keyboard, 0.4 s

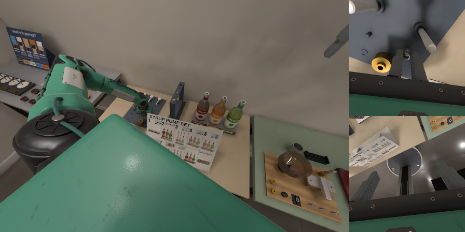R 351 121 207, 0 100 0, 82 0 -58, 110. L -210 793 544, 1 100 0, 100 -1 -8, 16. Base. Head 35 54. Camera 830, 0 82 58, 100 0 0

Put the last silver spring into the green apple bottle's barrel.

L> r7 s1 x16
